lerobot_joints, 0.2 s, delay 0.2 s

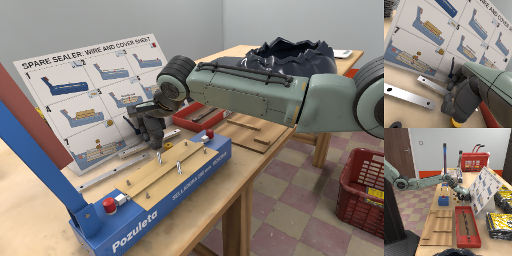R joints -79 30 68 -21 -59 39, 261 702 6, 1 14 -99, 68 72 11, 2, tips 22 39 128, 24 69 131, 8 52 77, -13 50 69. Torso joints 632. Base. Camera -239 406 352, 83 28 -48, 27 -96 -9
{"j1.pos": -79.1, "j2.pos": 29.7, "j3.pos": 67.7, "j4.pos": -20.8, "j5.pos": -58.7, "j6.pos": 38.5, "grip.pos": 2, "thumb_x.pos": 21.9, "thumb_y.pos": 39.4, "thumb_z.pos": 128.4, "index_x.pos": 24.3, "index_y.pos": 69.4, "index_z.pos": 130.8, "middle_x.pos": 7.9, "middle_y.pos": 52.4, "middle_z.pos": 77.3, "ring_x.pos": -13.5, "ring_y.pos": 50.1, "ring_z.pos": 68.7, "t1.pos": 631.8, "forward.pos": 0.0, "left.pos": 0.0, "turn_left.pos": 0.0}

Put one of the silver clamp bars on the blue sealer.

{"j1.pos": -79.1, "j2.pos": 30.2, "j3.pos": 75.0, "j4.pos": -19.5, "j5.pos": -66.1, "j6.pos": 35.5, "grip.pos": 0, "thumb_x.pos": 23.3, "thumb_y.pos": 49.3, "thumb_z.pos": 123.7, "index_x.pos": 26.2, "index_y.pos": 60.2, "index_z.pos": 125.7, "middle_x.pos": 7.9, "middle_y.pos": 54.0, "middle_z.pos": 76.2, "ring_x.pos": -13.4, "ring_y.pos": 51.4, "ring_z.pos": 67.8, "t1.pos": 632.0, "forward.pos": 0.1, "left.pos": -0.1, "turn_left.pos": 0.0}
